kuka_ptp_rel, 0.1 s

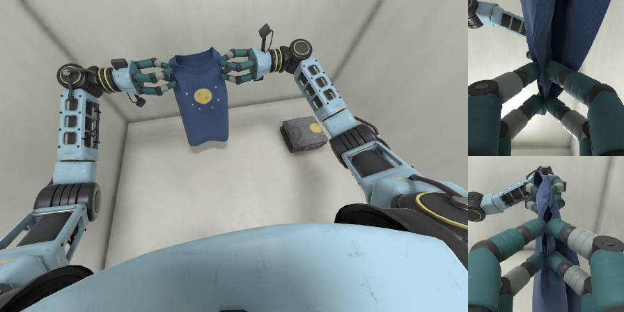R joints 49 30 -30 74 126 -75 20, 561 -70 1211, -1 100 -4, 100 1 0, 0, tips 19 -7 130, 19 8 131, -19 8 131, -19 -7 131. L joints 44 22 -14 76 -67 83 25, 558 83 1212, 1 -100 -4, 100 1 0, 0, tips 20 5 131, 19 -11 132, -19 -10 133, -19 6 130. Torso joints 795. Base. Camera 120 -13 1478, 49 -10 -87, -19 -98 0

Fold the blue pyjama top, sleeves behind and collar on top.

R: PTP_REL {A1 -0.10, A2 -0.13, A3 0.07, A4 -0.13, A5 0.09, A6 0.04, A7 -0.18}
L: PTP_REL {A1 0.03, A2 -0.04, A3 -0.02, A4 -0.13, A5 -0.02, A6 0.02, A7 -0.09}
L: GRIP(0.6)
